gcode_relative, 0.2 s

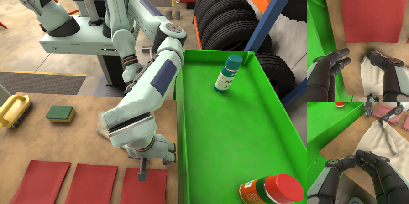R 497 367 829, 60 38 -70, 53 -85 0, 0, tips 0 -3 173, 15 4 177, -15 3 176. L 721 418 831, -7 15 -99, 4 -99 -16, 45, tips 0 35 177, 15 -33 178, -15 -33 178. Camera 872 433 1345, -60 -6 -80, -8 100 -2

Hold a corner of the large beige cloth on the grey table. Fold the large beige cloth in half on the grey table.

T2 G91 G1 X0.0 Y0.0 Z0.0 A0.0 B0.0 C0.0 S44.6
